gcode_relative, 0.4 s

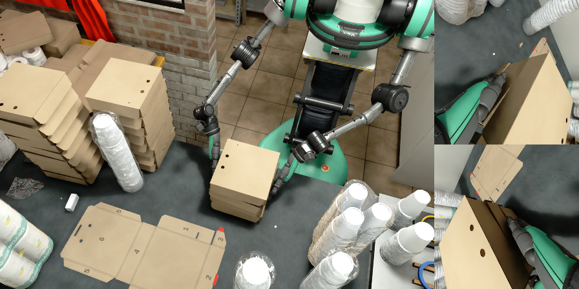R 578 -269 119, 18 95 -25, 58 -30 -76, 31, tips 56 104 74, 27 145 95, 4 155 100, -17 145 97, -40 123 85. L 581 -166 118, 17 -96 -23, -58 -29 76, 30, tips 56 -104 74, 27 -142 99, 5 -155 100, -17 -146 96, -39 -121 88. Base. Camera 1189 -111 1192, -52 -19 -83, -32 95 -2

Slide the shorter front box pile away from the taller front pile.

T1 G91 G1 X-0.2 Y2.2 Z0.3 A0.0 B-0.2 C-0.2 S29.1
T1 M100 (index) 0.2 -0.4 1.0
T2 G91 G1 X0.0 Y-2.2 Z-0.3 A0.0 B0.2 C0.3 S28.4
T2 M100 (middle) -0.4 -0.3 0.6
T2 M100 (ring) -1.0 -0.2 0.6
